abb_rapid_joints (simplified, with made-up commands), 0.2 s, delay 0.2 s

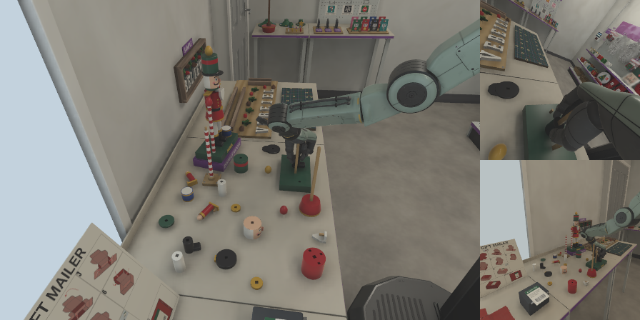R joints 13 35 36 -35 -89 122, 579 -248 74, 0 -4 -100, -62 -79 3, 20, tips 21 36 149, 31 75 150, 9 74 149, -14 52 68. Torso joints 841. Base. Camera 581 653 739, 18 -77 -61, -98 -21 -3
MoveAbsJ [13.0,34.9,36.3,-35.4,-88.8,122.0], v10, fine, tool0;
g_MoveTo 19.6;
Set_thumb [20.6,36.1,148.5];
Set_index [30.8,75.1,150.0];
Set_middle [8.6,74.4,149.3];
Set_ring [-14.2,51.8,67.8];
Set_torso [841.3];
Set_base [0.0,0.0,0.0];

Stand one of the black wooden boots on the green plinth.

MoveAbsJ [13.1,35.1,35.6,-35.3,-88.3,122.3], v20, fine, tool0;
g_MoveTo 4.4;
Set_thumb [21.6,51.1,144.5];
Set_index [29.0,65.1,147.0];
Set_middle [8.4,68.6,147.1];
Set_ring [-13.7,51.3,67.7];
